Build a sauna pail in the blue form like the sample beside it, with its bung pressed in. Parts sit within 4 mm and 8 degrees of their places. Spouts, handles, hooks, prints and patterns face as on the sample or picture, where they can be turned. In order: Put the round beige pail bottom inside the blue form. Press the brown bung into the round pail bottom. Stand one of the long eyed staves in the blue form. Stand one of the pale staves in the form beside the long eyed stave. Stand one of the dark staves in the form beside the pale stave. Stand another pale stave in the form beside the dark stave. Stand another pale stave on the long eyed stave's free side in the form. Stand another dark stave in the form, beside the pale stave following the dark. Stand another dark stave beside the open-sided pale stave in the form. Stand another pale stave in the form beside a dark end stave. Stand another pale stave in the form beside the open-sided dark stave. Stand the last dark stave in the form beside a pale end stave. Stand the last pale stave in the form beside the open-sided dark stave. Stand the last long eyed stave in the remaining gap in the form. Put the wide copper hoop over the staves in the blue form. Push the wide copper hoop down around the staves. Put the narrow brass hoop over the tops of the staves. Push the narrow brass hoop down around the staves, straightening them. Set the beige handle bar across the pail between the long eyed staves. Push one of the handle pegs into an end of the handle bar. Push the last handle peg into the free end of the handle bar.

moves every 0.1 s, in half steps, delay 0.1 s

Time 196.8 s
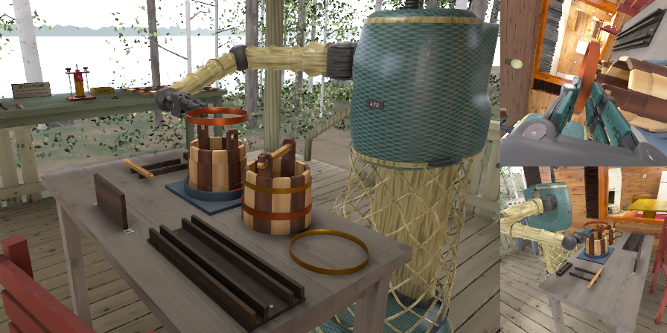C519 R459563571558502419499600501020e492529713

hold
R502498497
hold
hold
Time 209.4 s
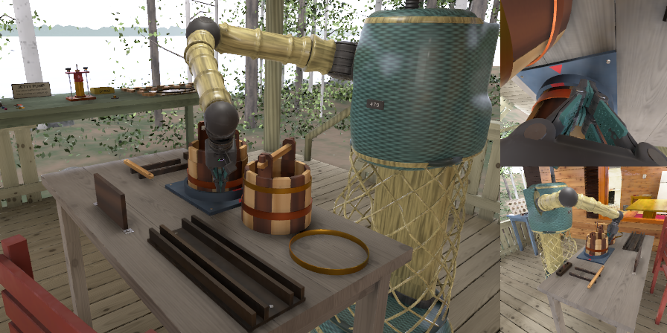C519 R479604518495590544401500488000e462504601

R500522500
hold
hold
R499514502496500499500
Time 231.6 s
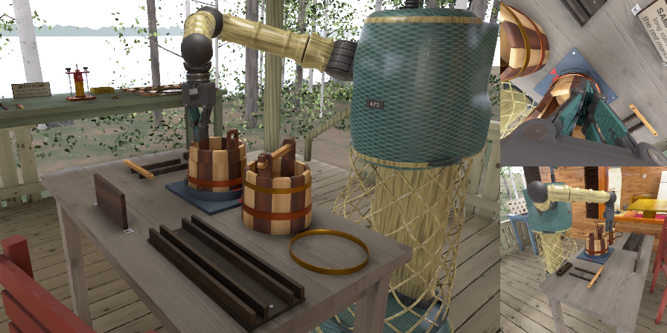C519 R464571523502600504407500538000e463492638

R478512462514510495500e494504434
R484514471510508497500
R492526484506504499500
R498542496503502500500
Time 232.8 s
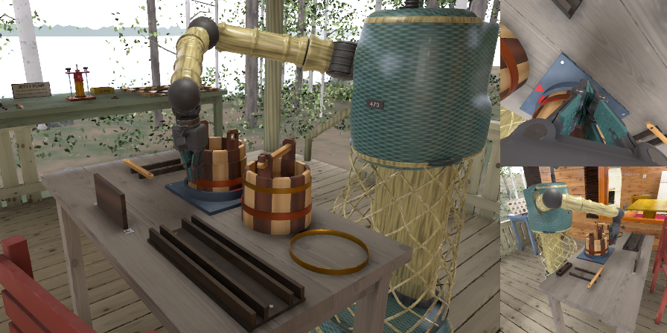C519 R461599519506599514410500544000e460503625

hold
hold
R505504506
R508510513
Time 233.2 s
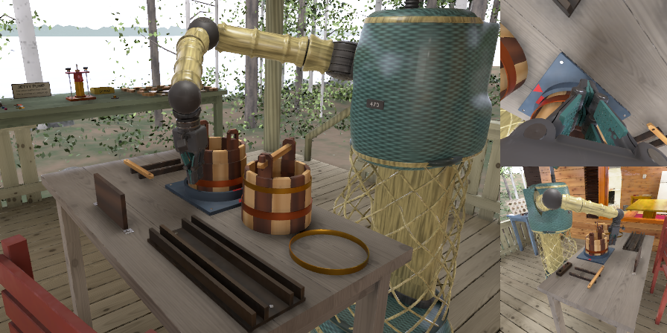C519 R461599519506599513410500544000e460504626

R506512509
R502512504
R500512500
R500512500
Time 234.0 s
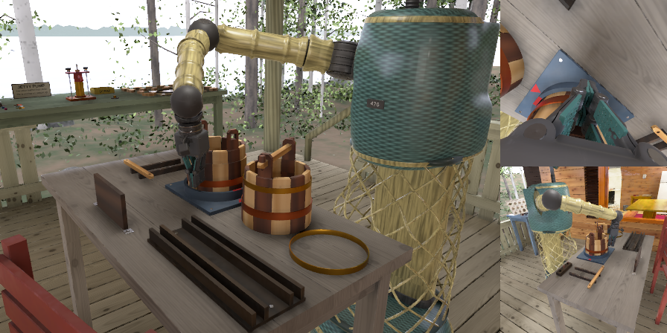C519 R462603521507599514410500544000e459505626

hold
hold
R500516503
R500508503
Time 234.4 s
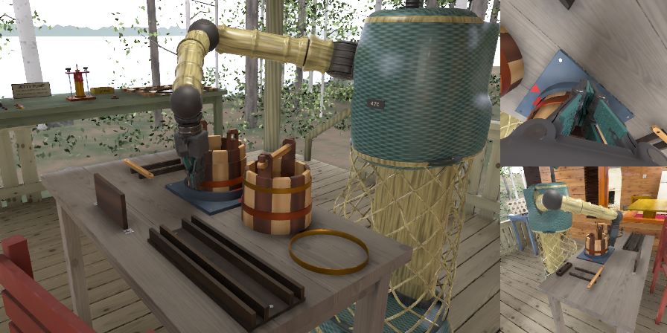C519 R462603521507599514410500544000e459505626

R500500503
R500494500
R496484492
R493478485
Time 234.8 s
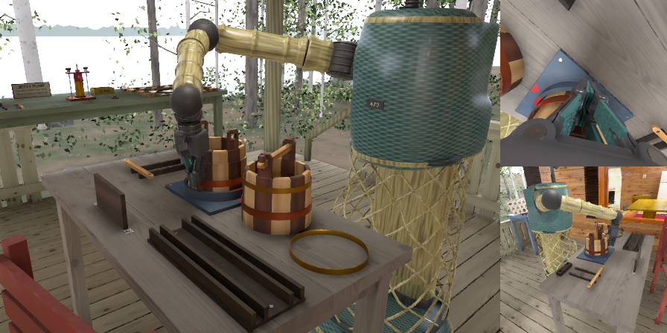C519 R461601521506599513410500544000e459504626

R497484488
hold
R500498500
hold
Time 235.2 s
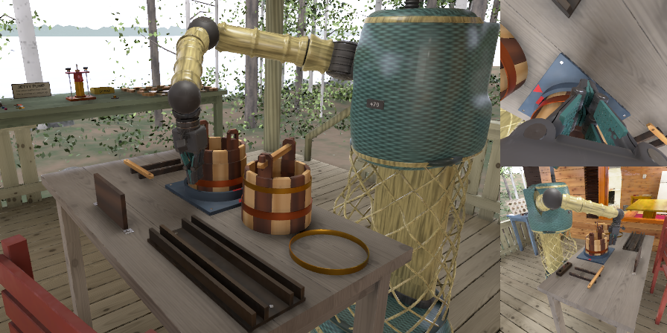C519 R461599519506599513410500544000e460503625

R501496498500500500534
R502484497e500500503
R499466494e502492501
R498440493e504480505
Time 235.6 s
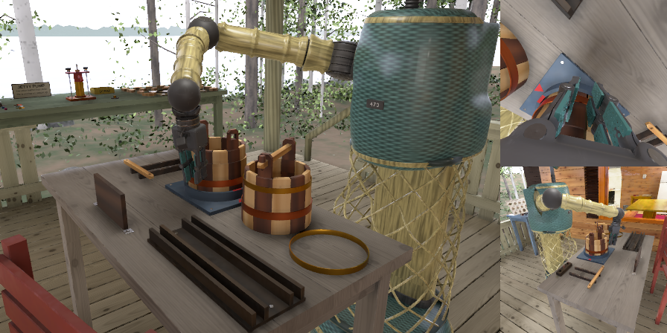C519 R461596519507599513410500544034e460502626

R495420489
R495412489
R497414488e508464499
R500432490e506476499
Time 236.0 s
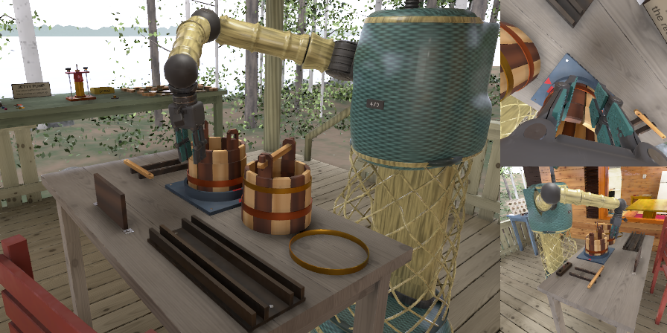C519 R459578516506599513410500544034e461495626

R507454490500498500500e505480496
R526468484500492500500e504484488
R549472476500488500500e504486481
R571470467499482502500e506480472
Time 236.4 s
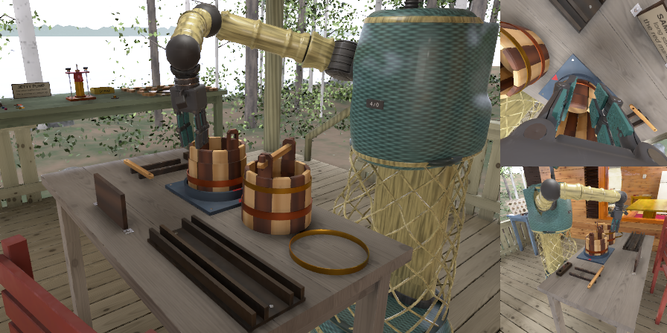C519 R463570514506599513409500541034e462492625

R585466461497478500500e508476461
R596462456497476500500e510474455
R597464455497476500500e512474449
R600474454497474500500e512478442
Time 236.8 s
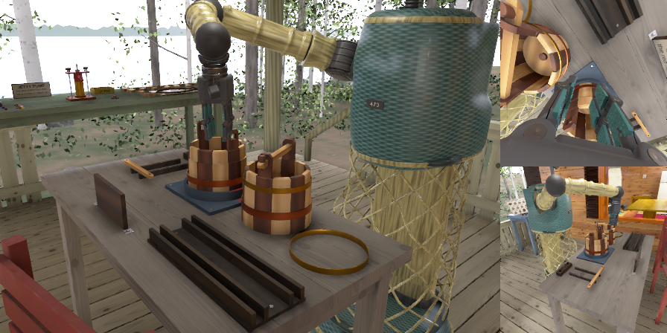C519 R484562504502599512403500523034e465485615

R604486452496474499500e512484439
R602496451496474499500e513490435
R602500451496474499500e516490430
R604502452496476499500e519492427
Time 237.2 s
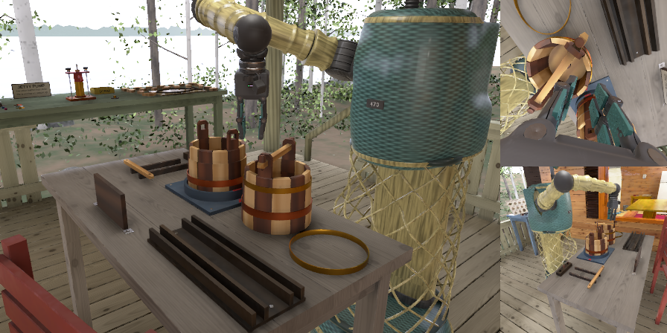C519 R506560494500600509400500503034e468482600

R604500452497476498500e523492425
R604498452497476498500e525494422
R604502452496474499500e528494421
R600514454496474499500e528504421
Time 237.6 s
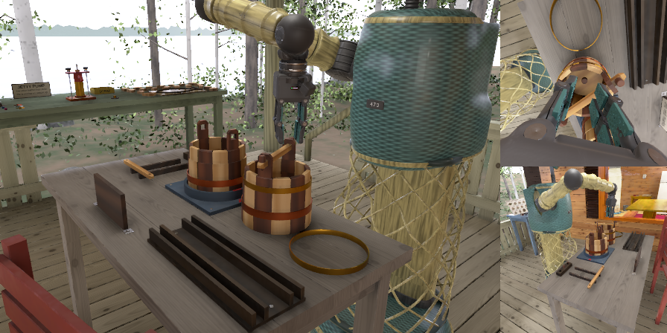C519 R526560485499600507401500488034e472480588

R596528456497474498500e529512420
R588550458497474498500e526526420
R577570462496474499500e521538426
R567586469496476499500e518548434
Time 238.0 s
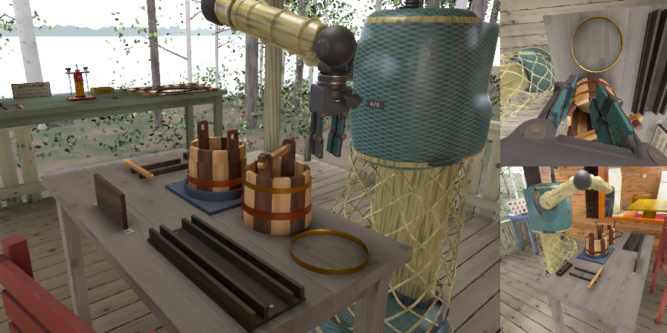C519 R548571474498600504406500466034e479485566

R554596477497476498500e514556443
R541604481495474496500e510562453
R532606484495474496500e508564459
R527598487497478498500e505564466
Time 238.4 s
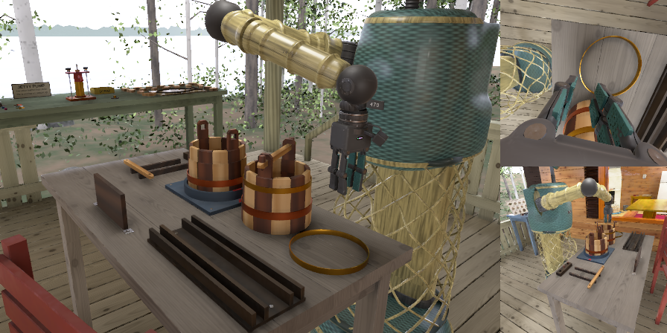C519 R558592470499600502414500449034e482497554

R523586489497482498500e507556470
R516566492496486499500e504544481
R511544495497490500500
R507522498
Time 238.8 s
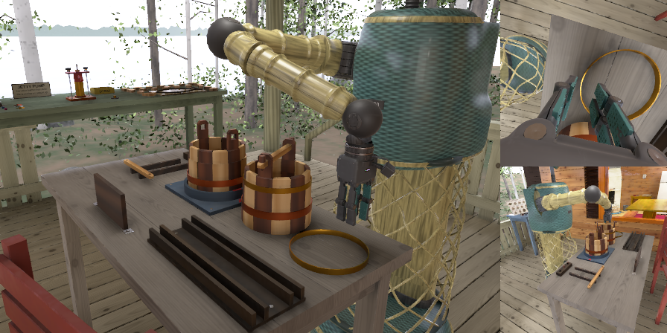C519 R562607468500600500420500439034e484507549

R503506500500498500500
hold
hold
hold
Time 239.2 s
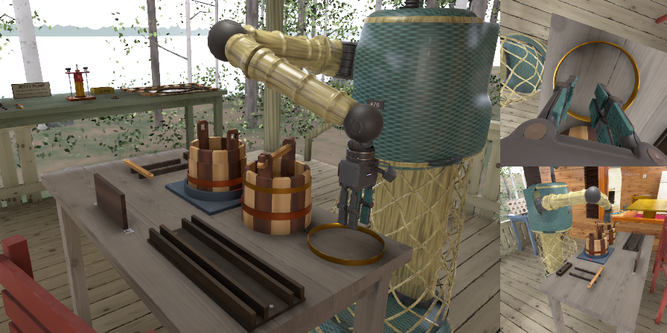C519 R562607468500600500421500439034e484507549

hold
R510500507500500500488
R521502515
R534504525e505500494
R543506529e508504489
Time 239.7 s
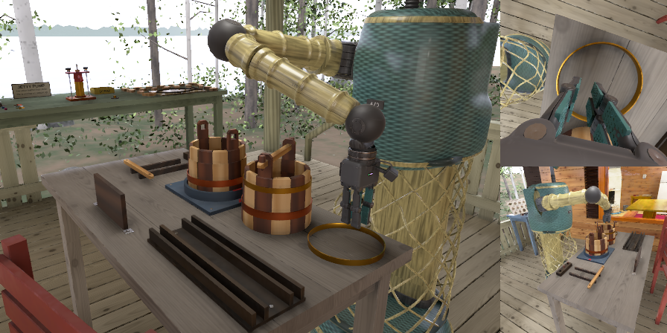C519 R565608470500600500421500439022e485507548

R545512530e511504485
R540520527e507508488
R526532519e507518488
R511538508e505522489
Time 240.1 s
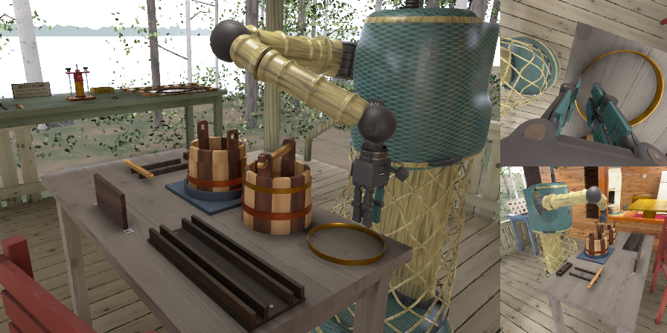C519 R573610476500600500421500439022e486508545

R503534502e503524492
R502524501
hold
R500502500
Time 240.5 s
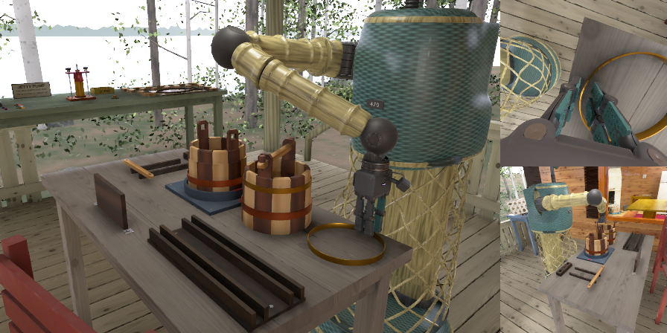C519 R575617477500600500421500439022e487512544

hold
hold
R500500500500500500478
hold
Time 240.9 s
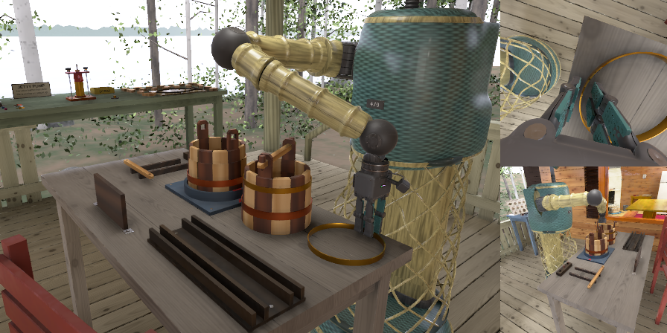C519 R575618477500600500421500439021e487512544

hold
hold
R503496500
R503484500
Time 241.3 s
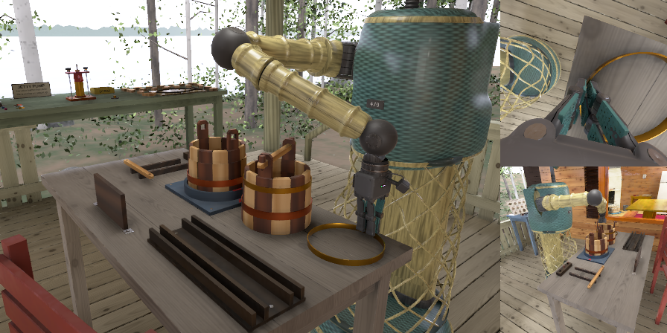C519 R575618477500600500421500439005e487512544

R500468500
R500444500e492468514
R500424500e491458519
R500406500e496444519
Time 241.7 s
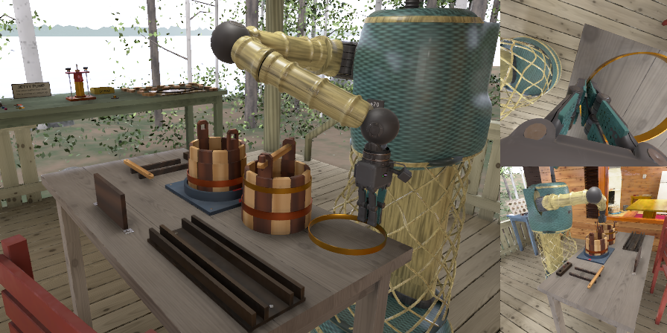C519 R575606477500600500421500439005e486506546

R500394500e499436522
R500388500e501436523
R500390500e500440524
R499390502e501442526
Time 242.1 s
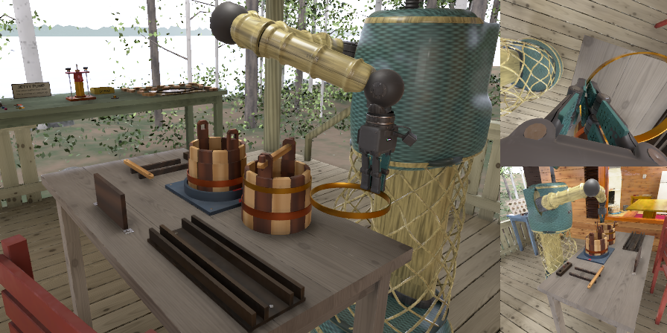C519 R575583477500600500421500439005e486492551

R496392505e499446529
R488394513e495446538
R475400524e488448551
R457420543e474462570
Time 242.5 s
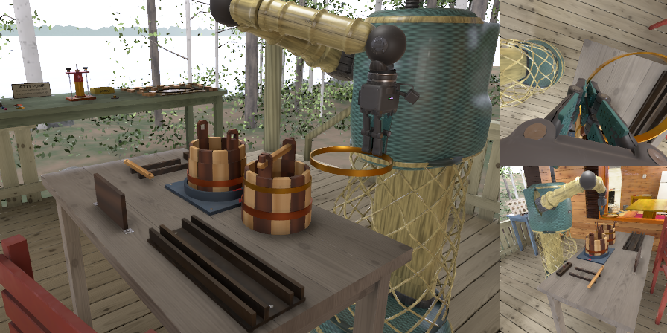C519 R573563479500600500421500439005e486483556

R442442559e462476586
R430468573e454492597
R425486576e452502604
R422498580e454510607
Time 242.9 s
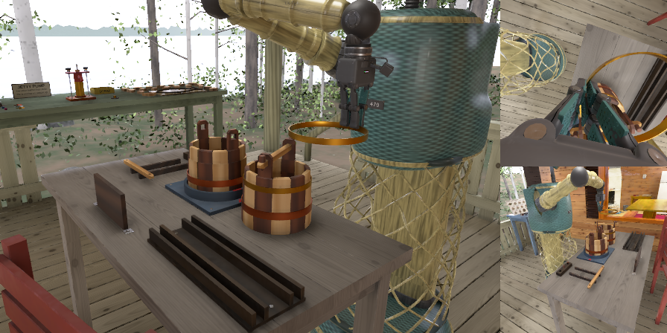C519 R560552492500600500421500439005e478478574

R422502580e459512611
R425504579e463516612
R424504581e468520615
R422502580e474522617
